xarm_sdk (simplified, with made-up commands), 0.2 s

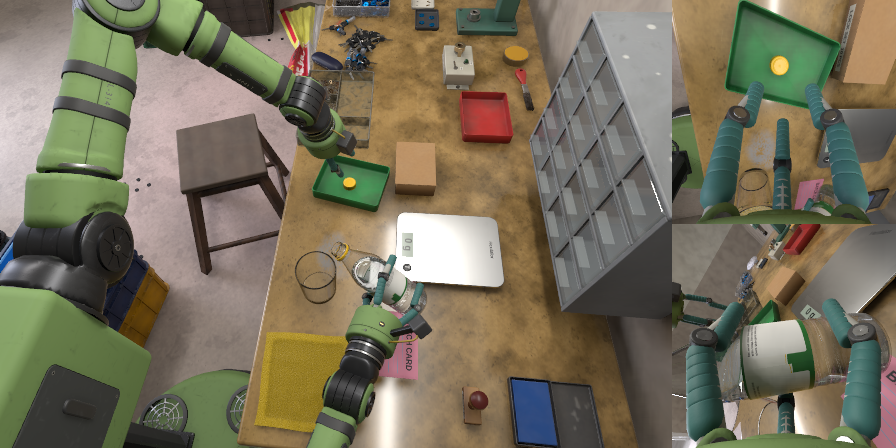R 457 341 812, 29 95 -12, 92 -31 -25, 80. L 329 594 828, 20 28 -94, 79 53 32, 46. Camera 414 13 1507, -10 52 -85, 99 10 -5
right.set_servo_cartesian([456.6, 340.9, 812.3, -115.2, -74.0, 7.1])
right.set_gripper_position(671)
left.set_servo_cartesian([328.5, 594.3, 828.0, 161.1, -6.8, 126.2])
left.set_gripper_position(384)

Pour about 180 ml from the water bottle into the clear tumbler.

right.set_servo_cartesian([458.8, 344.9, 808.2, -152.8, -83.9, 45.9])
right.set_gripper_position(634)
left.set_servo_cartesian([328.3, 594.2, 828.2, 161.1, -6.8, 126.2])
